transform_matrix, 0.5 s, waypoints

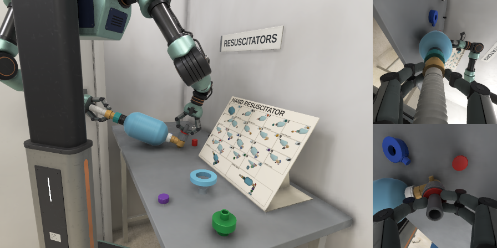R 290 -336 78, -8 31 -95, -4 -95 -31, 19, tips 0 -19 127, 12 17 128, -12 17 128. L 208 28 153, 7 -94 -33, 22 -30 93, 31, tips 0 24 144, 12 -25 146, -12 -24 146. Base. Camera -726 -608 396, 94 25 -25, 26 -96 4
right matrix: 0.996 -0.038 -0.082 0.290 -0.011 -0.951 0.308 -0.336 -0.090 -0.306 -0.948 0.078; gripper: 0.019; thumb: 0.000 -0.019 0.127; index: 0.012 0.017 0.128; middle: -0.012 0.017 0.128
left matrix: 0.973 0.220 0.068 0.208 0.135 -0.305 -0.943 0.028 -0.187 0.927 -0.326 0.153; gripper: 0.031; thumb: 0.000 0.024 0.144; index: 0.012 -0.025 0.146; middle: -0.012 -0.024 0.146
base: 0.000 0.000 0.000

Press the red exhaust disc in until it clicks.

right matrix: 0.995 -0.043 -0.088 0.289 -0.014 -0.951 0.310 -0.337 -0.097 -0.307 -0.947 0.077; gripper: 0.032; thumb: 0.000 -0.027 0.130; index: 0.012 0.026 0.130; middle: -0.012 0.026 0.131
left matrix: 0.973 0.219 0.068 0.209 0.134 -0.304 -0.943 0.027 -0.186 0.927 -0.325 0.153; gripper: 0.017; thumb: 0.000 -0.015 0.123; index: 0.012 0.008 0.132; middle: -0.012 0.007 0.132
